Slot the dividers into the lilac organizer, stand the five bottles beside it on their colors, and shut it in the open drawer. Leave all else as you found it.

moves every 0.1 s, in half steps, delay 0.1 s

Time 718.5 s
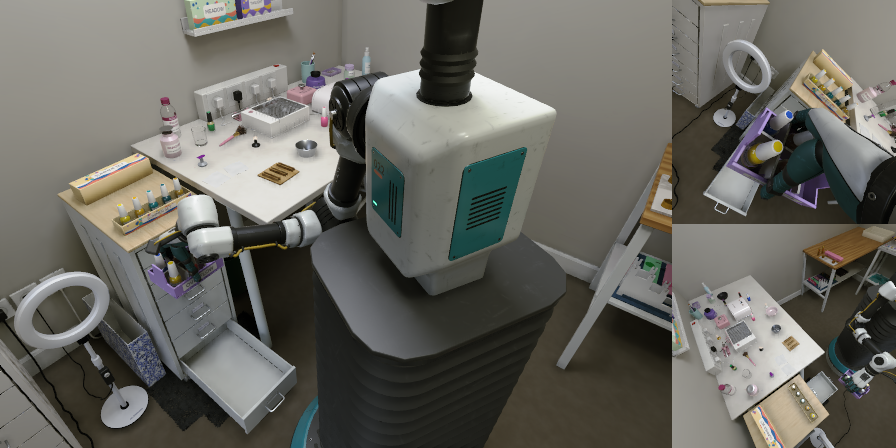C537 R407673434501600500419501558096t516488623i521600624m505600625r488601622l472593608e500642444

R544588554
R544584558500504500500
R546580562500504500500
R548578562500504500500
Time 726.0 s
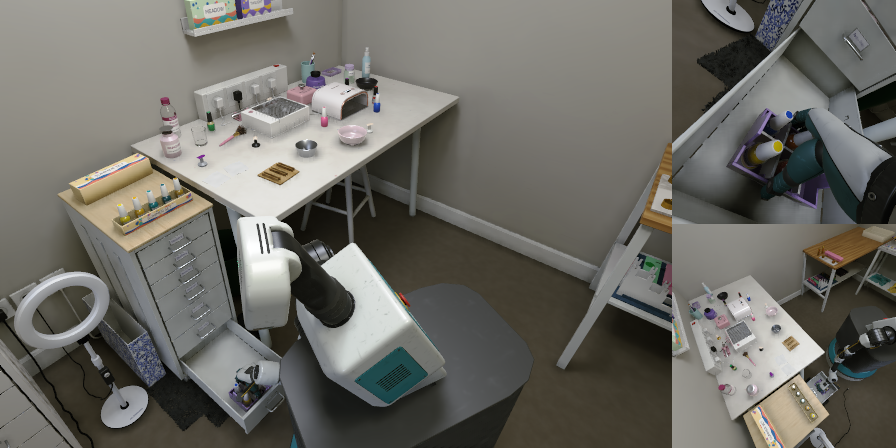C537 R424841450502600501422501563096t515488623i521600624m505600625r488601622l472593608e487727432

R502500502t499520504i499488502m500494500r500498500
Rt500501500i500500501m500500501r500500501
Rt500498499i500502500m500502500r500502500l500502499
R502498500t500497498i500504500m500505500r500503500
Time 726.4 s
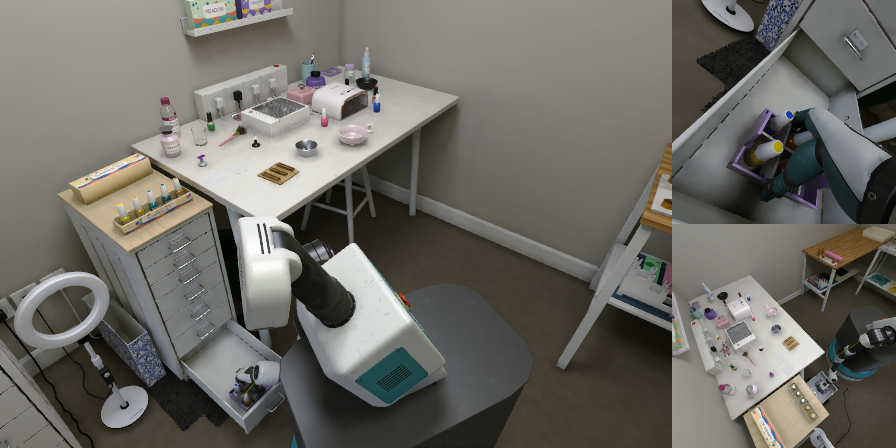C537 R424841450502600501422501563096t515486622i521601625m504601626r488601622l473593608e486727432

Rt500493496i500510497m500510498r500509497l500508497
Rt499493496i500510496m500508498l500513493
Rt500498499r500506498l500514492
Rt501503502i500501499l500506496
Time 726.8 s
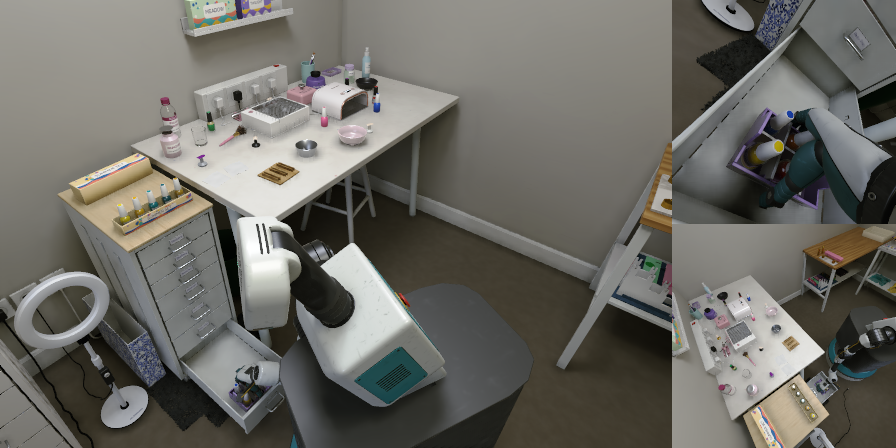C537 R424842450502600501422501563096t515479619i521611622m504610624r487610620l473603603e486727432

Rt502504502i500498500l500502498
Rt500503501i500497501l499502499
R500482500l499502499
R500458502
